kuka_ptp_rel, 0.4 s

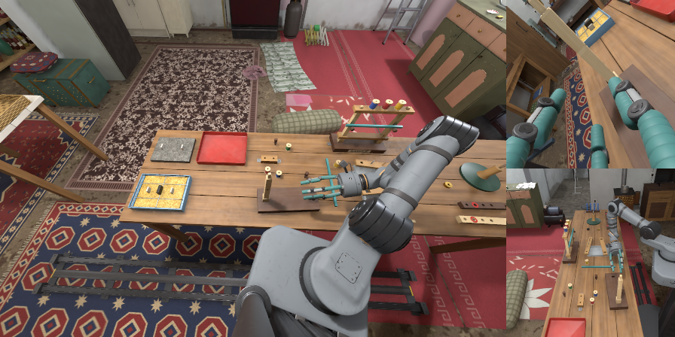R joints 25 0 64 123 25 78 -27, 360 79 177, -32 89 -32, 94 34 -1, 59. Torso joints 836. Base. Camera 4 190 855, 49 17 -86, 32 -95 0

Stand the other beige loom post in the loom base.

PTP_REL {A1 6.43, A2 1.09, A3 -8.68, A4 -4.40, A5 -10.42, A6 -3.27, A7 10.67}
